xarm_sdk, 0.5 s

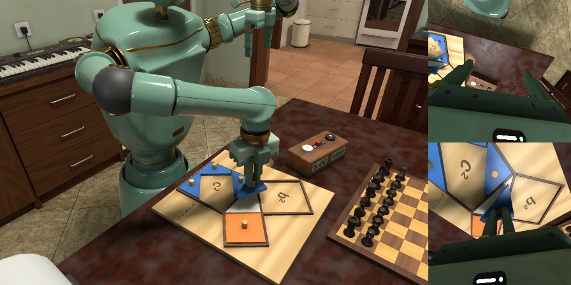R 568 -151 86, 1 0 -100, 46 89 1, 12. L 358 202 302, 0 0 -100, 0 100 0, 110. Base. Camera 869 -689 592, -52 66 -54, 79 61 -1
right.set_servo_cartesian([567.8, -150.6, 86.4, 179.6, 0.6, 152.7])
right.set_gripper_position(95)
left.set_servo_cartesian([358.0, 202.4, 302.3, -179.8, -0.1, -179.9])
left.set_gripper_position(850)
base.move(0.0, 0.0, 0.0)

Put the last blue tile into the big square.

right.set_servo_cartesian([525.7, -187.8, 85.5, 179.9, 0.3, 112.0])
right.set_gripper_position(2)
left.set_servo_cartesian([357.9, 202.4, 302.3, -179.9, -0.1, -179.9])
base.move(0.1, 0.2, 0.0)
